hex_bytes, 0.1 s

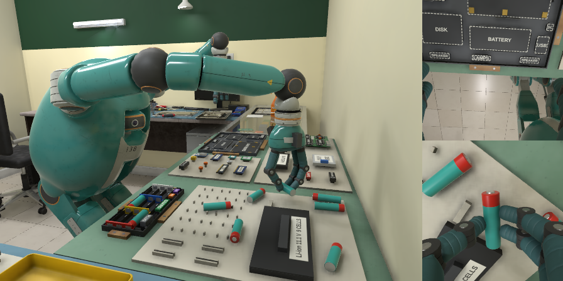R 174 272 665, 1 100 -1, 93 0 36, 12, tips 0 -15 145, 12 14 146, -12 14 146. L 37 124 1272, 0 100 0, -29 0 -96, 126, tips 0 75 145, 12 -74 147, -12 -74 147. Base. Camera 327, 0 24 97, 100 2 0

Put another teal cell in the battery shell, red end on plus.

87F71A7C37F080E614FF4800800800800800800800800800800800800800800800000800800800800800800800800800800800800
